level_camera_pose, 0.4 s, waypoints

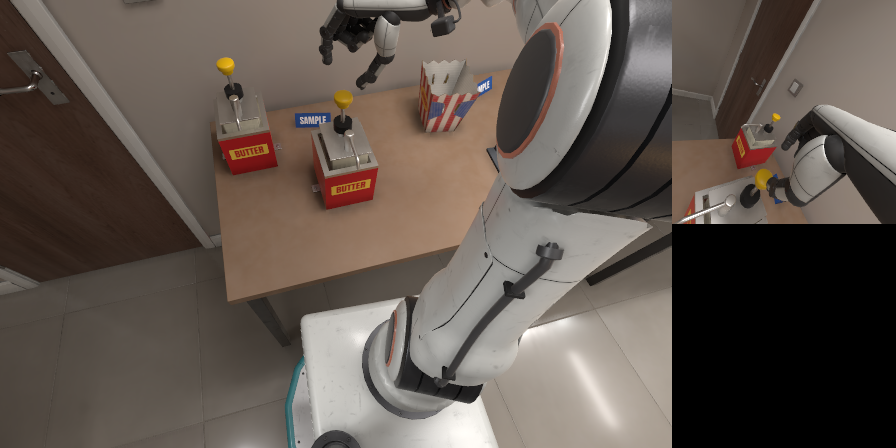R 19 406 586, -31 95 7, -83 -31 47, 36, tips 21 27 177, 22 107 178, 9 62 105, -14 57 93, -30 55 85. Base. Head -10 60. Camera 1548, 0 87 50, 100 0 0
R505602396469595507417469547036t500500500i500500500m500500500r500500500l500500500 B500500500 E500500

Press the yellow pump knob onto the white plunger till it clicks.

R505604396467594506418468547036i500500499m500499499l501500499
